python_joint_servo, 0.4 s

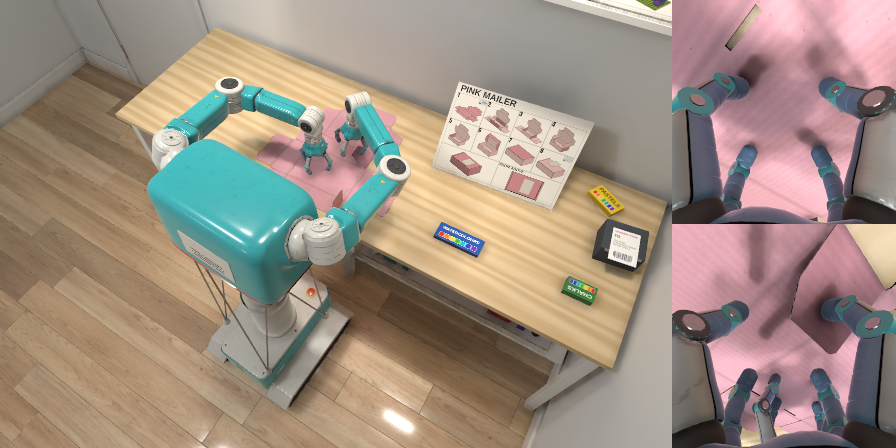R joints 80 21 -60 67 80 -88 -125, 535 -21 50, -2 16 -99, -100 -7 1, 75, tips 0 -45 123, 46 0 123, 0 44 123, -44 0 123. L joints 80 30 -74 97 -100 87 86, 429 51 15, 0 0 -100, 100 7 0, 75, tips 0 44 123, 44 0 123, 0 -45 123, -45 0 123. Torso joints 323. Base. Camera -380 -684 1322, 41 34 -84, 57 -82 -5
right.servo_j([1.405, 0.368, -1.045, 1.171, 1.391, -1.542, -2.188])
right.gripper.move(0.075)
right.move_thumb(0.000, -0.045, 0.123)
right.move_index(0.046, 0.000, 0.123)
right.move_middle(0.000, 0.044, 0.123)
right.move_ring(-0.044, 0.000, 0.123)
left.servo_j([1.400, 0.525, -1.289, 1.694, -1.751, 1.524, 1.507])
left.gripper.move(0.075)
left.move_thumb(0.000, 0.044, 0.123)
left.move_index(0.044, 0.000, 0.123)
left.move_middle(0.000, -0.045, 0.123)
left.move_ring(-0.045, 0.000, 0.123)
torso.move(0.323)
base.move(0.000, 0.000, 0.000)

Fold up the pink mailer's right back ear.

right.servo_j([1.387, 0.303, -1.075, 1.100, 1.351, -1.497, -2.201])
right.gripper.move(0.076)
right.move_thumb(0.000, -0.044, 0.123)
right.move_index(0.042, 0.000, 0.123)
right.move_middle(0.000, 0.045, 0.123)
right.move_ring(-0.045, 0.000, 0.123)
left.servo_j([1.384, 0.521, -1.303, 1.685, -1.768, 1.506, 1.501])
left.gripper.move(0.076)
left.move_thumb(0.000, 0.045, 0.124)
left.move_index(0.041, 0.000, 0.124)
left.move_middle(0.000, -0.046, 0.123)
left.move_ring(-0.047, 0.000, 0.124)
